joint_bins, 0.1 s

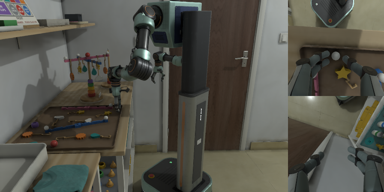R joints 4 10 92 3 -89 -67, 469 -324 855, 11 -12 -99, 40 91 -7, 59, tips 0 -39 146, 12 37 147, -12 38 146. L joints -37 33 122 27 -81 -27, 234 334 854, 0 0 -100, -71 70 0, 32, tips 0 25 145, 12 -24 147, -12 -24 147. Torso joints 846. Base. Camera -827 1149 1390, 67 -67 -33, -71 -70 -2

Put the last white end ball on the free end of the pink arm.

128 128 128 128 128 128 122 128 128 128 128 128 128 128 128 128 129 125 126 126 129 126 68 128 128 128 128 128 128 128 128 128 128 128 128 128
